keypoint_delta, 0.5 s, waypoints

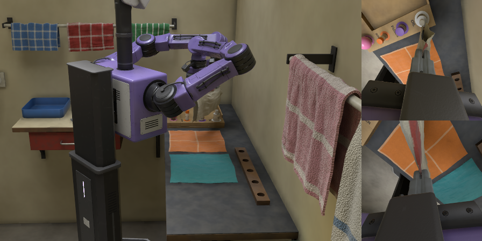R 82 515 1763, 1 100 1, 86 0 -50, 2. L 176 518 1922, 1 100 0, 86 0 -51, 2. Base. Camera 735, 0 34 94, 100 -1 0

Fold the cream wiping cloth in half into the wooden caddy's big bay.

R510496541520500503514498512 L489494552513498512519500504 B500500500
